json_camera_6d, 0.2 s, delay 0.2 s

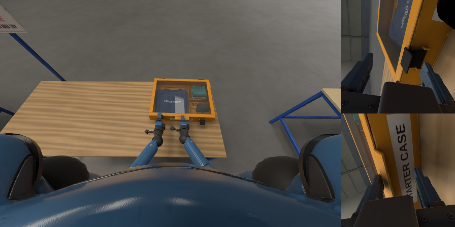R 98 55 954, 1 -52 85, 0 85 52, 56. L -84 35 909, 1 -65 76, 0 76 65, 85. Base. Head 0 60. Camera 925, 0 -50 -87
{"right": {"position": [0.098, 0.055, 0.954], "rotation": [1.000, 0.006, -0.010, 0.000, 0.854, 0.520], "gripper": 0.056}, "left": {"position": [-0.084, 0.035, 0.909], "rotation": [1.000, 0.008, -0.003, -0.004, 0.759, 0.651], "gripper": 0.085}, "base": [0.000, 0.000, 0.000], "head": [0.001, 1.048]}

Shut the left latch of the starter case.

{"right": {"position": [0.102, 0.064, 0.947], "rotation": [1.000, 0.010, -0.010, -0.005, 0.892, 0.452], "gripper": 0.062}, "left": {"position": [-0.081, 0.041, 0.915], "rotation": [1.000, 0.008, -0.003, -0.004, 0.786, 0.619], "gripper": 0.075}, "base": [0.000, 0.000, 0.000], "head": [0.003, 1.046]}
